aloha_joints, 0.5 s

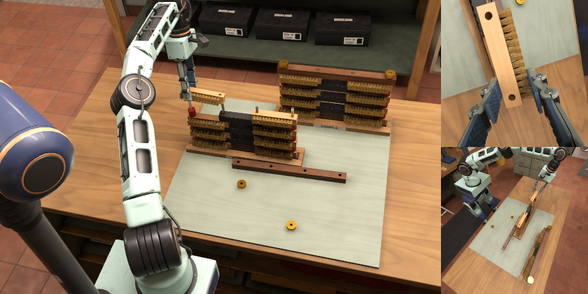R joints -30 67 -62 38 48 108 86, 611 125 1101, -26 -10 -96, -96 1 26, 40. Torso joints 430. Base. Camera -403 -382 2131, 60 26 -76, 27 -96 -11
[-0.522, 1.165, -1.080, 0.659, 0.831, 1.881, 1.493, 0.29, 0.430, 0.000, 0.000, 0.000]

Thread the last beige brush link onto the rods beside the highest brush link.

[-0.517, 1.146, -1.077, 0.645, 0.820, 1.903, 1.497, 0.22, 0.429, 0.000, 0.000, 0.000]
